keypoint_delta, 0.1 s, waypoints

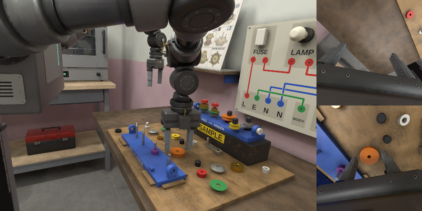R 76 278 553, 0 100 1, 98 0 20, 59. L -10 141 992, 0 100 0, -40 0 -92, 110. Camera 316, 1 26 97, 100 -5 0

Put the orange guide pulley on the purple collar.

R500510501539500506461500490 L500500500502500500500499501
